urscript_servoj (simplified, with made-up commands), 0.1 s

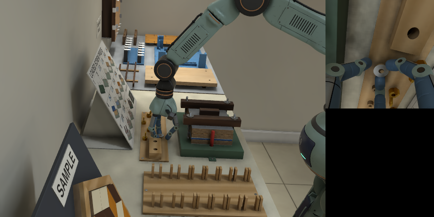R joints 5 57 82 0 37 2, 580 -54 12, 1 -1 -100, 99 -13 1, 24, tips 0 -23 147, 16 10 145, -15 9 145. Torso joints 321. Base. Camera 471 1237 671, 8 -92 -40, -99 -11 7
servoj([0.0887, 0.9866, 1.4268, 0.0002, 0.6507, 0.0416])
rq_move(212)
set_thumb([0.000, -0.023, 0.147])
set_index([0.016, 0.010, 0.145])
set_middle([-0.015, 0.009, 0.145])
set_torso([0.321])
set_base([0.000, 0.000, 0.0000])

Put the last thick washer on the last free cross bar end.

servoj([0.0884, 0.9910, 1.4169, 0.0003, 0.6519, 0.0437])
rq_move(238)
set_thumb([0.000, -0.015, 0.144])
set_index([0.010, 0.007, 0.142])
set_middle([-0.008, 0.006, 0.142])
